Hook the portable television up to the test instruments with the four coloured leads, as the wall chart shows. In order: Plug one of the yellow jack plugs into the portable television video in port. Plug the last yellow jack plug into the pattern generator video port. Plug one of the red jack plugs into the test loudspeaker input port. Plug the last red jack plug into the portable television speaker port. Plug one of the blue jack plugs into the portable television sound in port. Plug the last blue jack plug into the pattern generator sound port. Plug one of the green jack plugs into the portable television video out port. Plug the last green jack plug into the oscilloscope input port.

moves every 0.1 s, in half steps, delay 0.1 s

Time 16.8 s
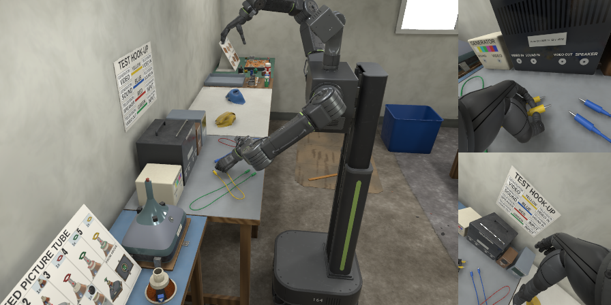C530 R504590652500600500401500512081t513490603i518589604m503590605r489590602l476588586e591563687 L489730608478585547583490556002t515471590i516451592m505462553r492465547l482465543e528669528

L451438442538448478500
L442452433540446477500
L436478427541446479500
L434502423541446479500
L436526427540446477500e516508470
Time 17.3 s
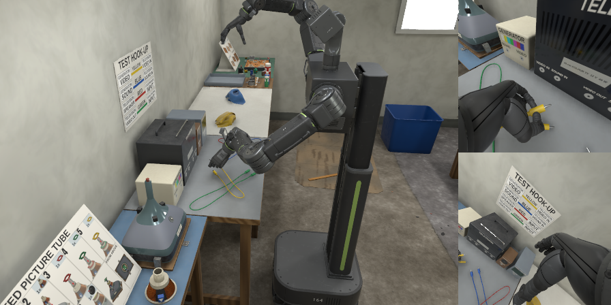C530 R504590652500600500401500512081t513490603i518589604m503590605r489590602l476588586e591563687 L477720597471574560553461575002t515471590i516451592m505462553r492465547l482465543e529668518

L438542437538446478500e514512486
L441546455537450480500e513520505
L445544471534454482500e517532526
L453534485526462485500e517534536
L463524494520472490500e515530541
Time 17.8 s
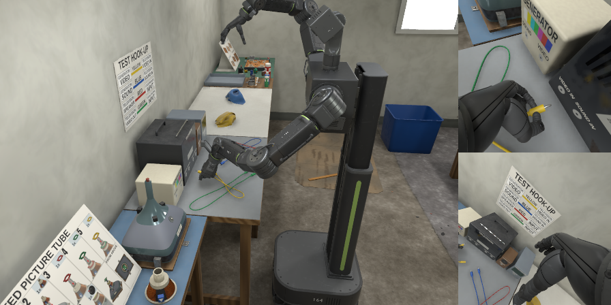C530 R504590652500600500401500512081t513490603i518589604m503590605r489590602l476588586e591563687 L464727587458563566518435574002t515471590i516451592m505462553r492465547l482465543e532672519

L473512498513484495500e507518532
L483506500506492498500e503508523
hold
hold
hold
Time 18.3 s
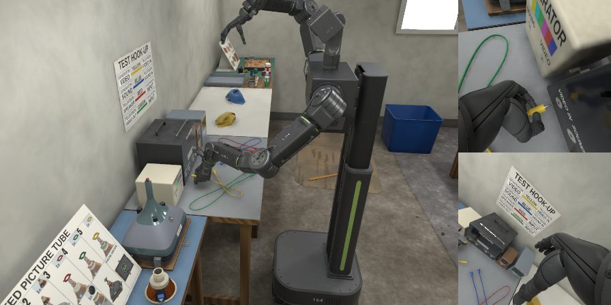C530 R504590652500600500401500512081t513490603i518589604m503590605r489590602l476588586e591563687 L459730587454560566508429570002t515471590i516451592m505462553r492465547l482465543e533674523

hold
hold
hold
hold
L503498501
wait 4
L497498499
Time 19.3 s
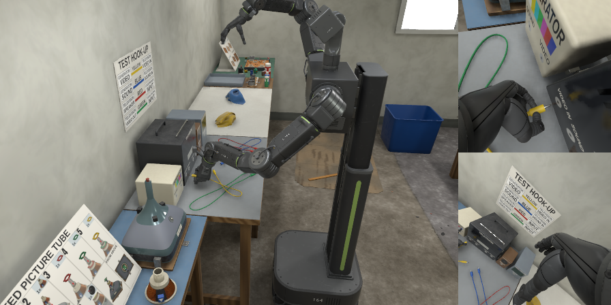C530 R504590652500600500401500512081t513490603i518589604m503590605r489590602l476588586e591563687 L459730587454560566508429570002t515471590i516451592m505462553r492465547l482465543e533674523

L495496498
L491496499
L489496500
L489496500
L489496500
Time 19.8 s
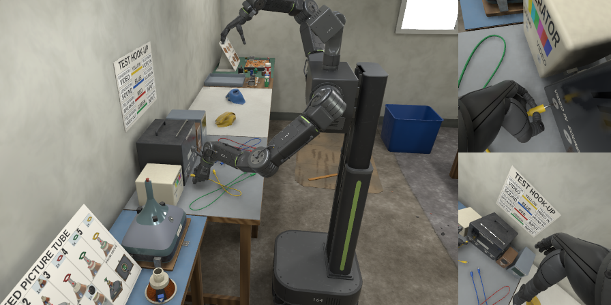C530 R504590652500600500401500512081t513490603i518589604m503590605r489590602l476588586e591563687 L457730587454560566508429570002t515471590i516451592m505462553r492465547l482465543e533674524

L491496499
L491496499
L494494500
L494492500
L496492500t502495499i501506496r499499500
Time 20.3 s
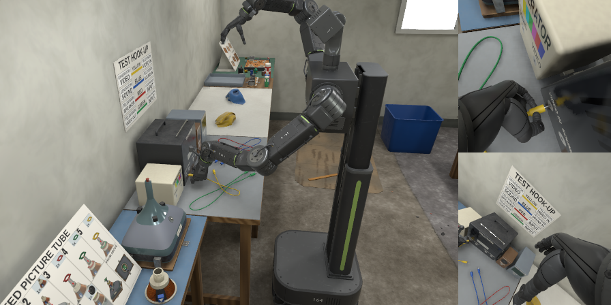C530 R504590652500600500401500512081t513490603i518589604m503590605r489590602l476588586e591563687 L455729587454560566508429570002t515471590i516451592m505462553r492465547l482465543e532673526

L496492500
hold
L497494499
hold
hold
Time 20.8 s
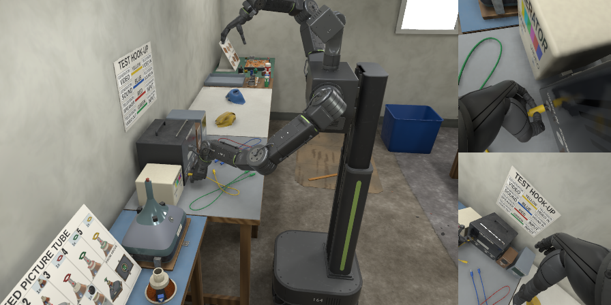C530 R504590652500600500401500512081t513490603i518589604m503590605r489590602l476588586e591563687 L454728587454560566508429570002t515472590i516451591m505462553r491464547l482465543e531673526

hold
Lt501492496i501508496
Lt502485492i502514492m500500501r500500501
Lt503479487i504519487
L496498502t502480487
